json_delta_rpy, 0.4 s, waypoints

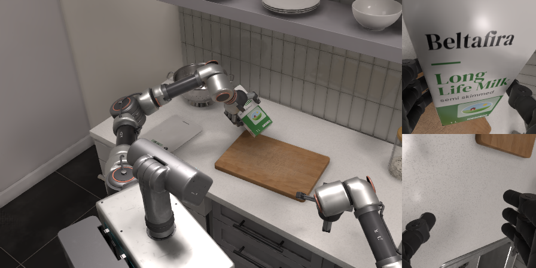R 569 -57 126, 49 37 -79, 63 47 62, 82, tips 0 -51 145, 23 48 147, 0 49 147, -23 49 147. L 664 470 153, 64 18 -75, 77 -19 61, 85, tips 0 53 145, 23 -51 146, 0 -50 147, -23 -48 147. Base. Camera -225 -668 1149, 41 68 -61, 84 -55 -5

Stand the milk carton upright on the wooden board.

{"right": {"position": {"x": -0.5, "y": -0.3, "z": 0.3}, "grip": 0.66, "thumb": {"thumb_x": 0.0, "thumb_y": -0.2, "thumb_z": 0.5}, "index": {"index_x": 0.0, "index_y": 0.0, "index_z": -0.4}, "middle": {"middle_x": 0.0, "middle_y": 0.0, "middle_z": -0.1}, "ring": {"ring_x": 0.0, "ring_y": 0.4, "ring_z": 0.0}}, "left": {"position": {"x": -17.2, "y": -48.1, "z": 15.6}, "rotation": {"roll": 18.2, "pitch": -1.6, "yaw": -16.2}, "grip": 0.56, "thumb": {"thumb_x": 0.0, "thumb_y": -29.1, "thumb_z": -2.7}, "index": {"index_x": 0.0, "index_y": 19.2, "index_z": -0.8}, "middle": {"middle_x": 0.0, "middle_y": 16.8, "middle_z": -0.7}, "ring": {"ring_x": 0.0, "ring_y": 15.7, "ring_z": -0.8}}}
